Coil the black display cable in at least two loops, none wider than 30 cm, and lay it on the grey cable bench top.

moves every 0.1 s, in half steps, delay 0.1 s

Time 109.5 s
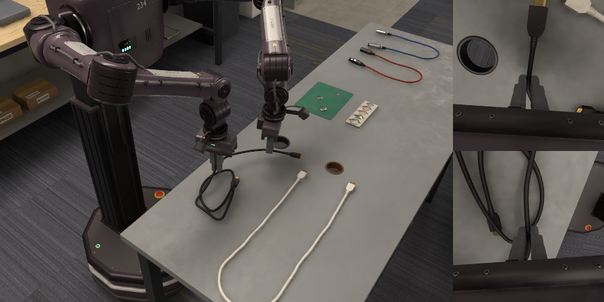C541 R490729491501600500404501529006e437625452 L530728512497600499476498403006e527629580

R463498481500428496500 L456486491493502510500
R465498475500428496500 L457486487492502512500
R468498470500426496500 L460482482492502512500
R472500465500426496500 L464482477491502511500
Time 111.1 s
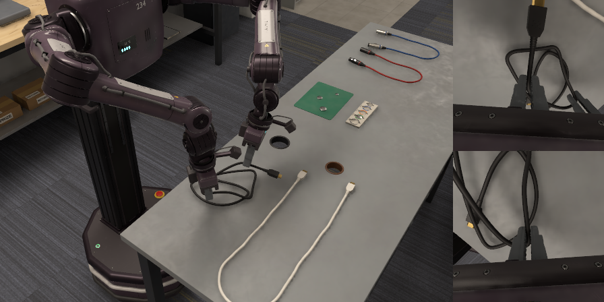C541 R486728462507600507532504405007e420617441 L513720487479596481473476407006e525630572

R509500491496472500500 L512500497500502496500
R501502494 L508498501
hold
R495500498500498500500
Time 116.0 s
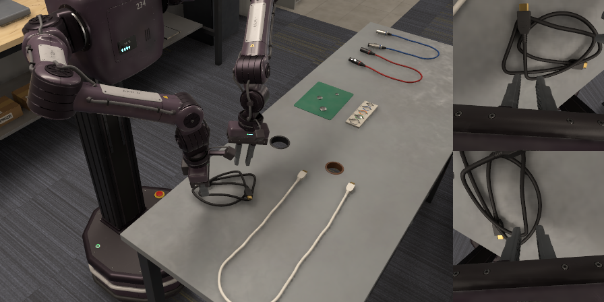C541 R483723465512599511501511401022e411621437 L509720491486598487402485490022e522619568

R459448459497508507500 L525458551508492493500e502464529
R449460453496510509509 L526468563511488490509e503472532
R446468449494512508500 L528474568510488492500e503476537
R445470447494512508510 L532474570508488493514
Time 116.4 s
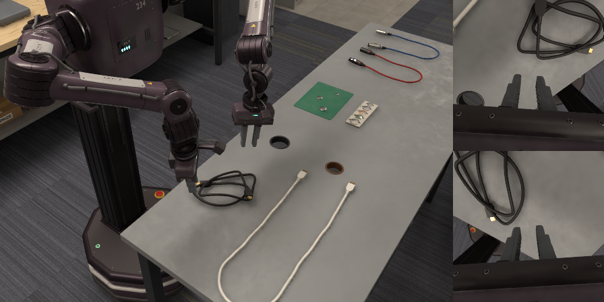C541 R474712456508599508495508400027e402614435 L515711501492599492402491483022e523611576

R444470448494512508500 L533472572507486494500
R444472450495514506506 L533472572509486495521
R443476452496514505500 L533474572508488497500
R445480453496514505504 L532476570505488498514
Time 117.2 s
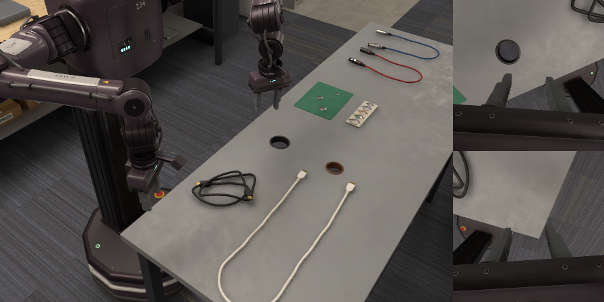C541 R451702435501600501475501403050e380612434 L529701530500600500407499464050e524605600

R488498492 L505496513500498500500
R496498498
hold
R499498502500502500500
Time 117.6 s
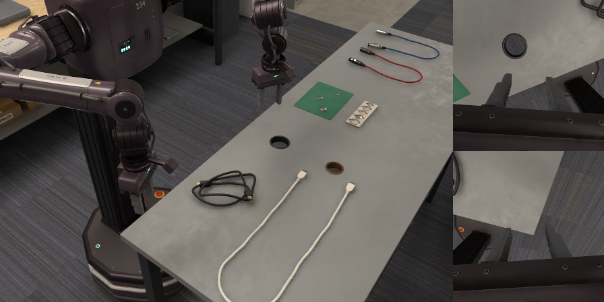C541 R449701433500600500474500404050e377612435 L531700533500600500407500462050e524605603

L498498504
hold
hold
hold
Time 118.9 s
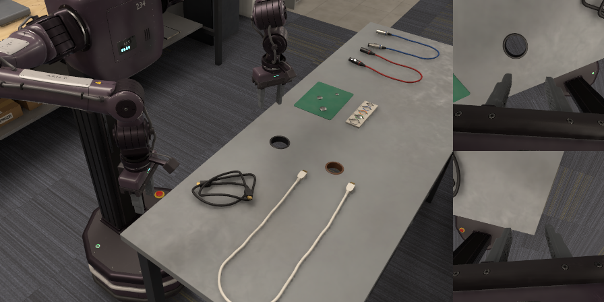C541 R449701433500600500473500404050e377612435 L531700533500600500407500462050e524605603

hold
hold
hold
hold
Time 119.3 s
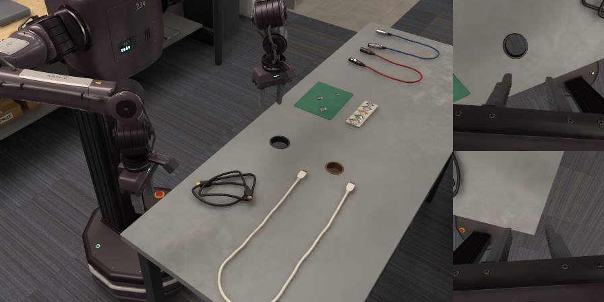C541 R449701433500600500473500404050e377612435 L531700533500600500407500462050e524605603

done
